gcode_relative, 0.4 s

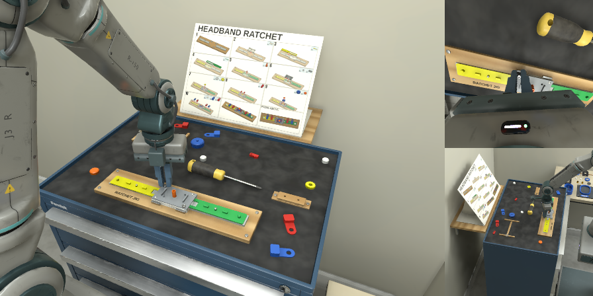R 432 7 37, 0 0 -100, 37 -93 0, 8. Base. Camera -39 -368 538, 74 35 -57, 43 -90 0

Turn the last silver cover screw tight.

G91 G1 X0.9 Y-3.9 Z0.0 A0.1 B-0.2 C-32.6 S0.0
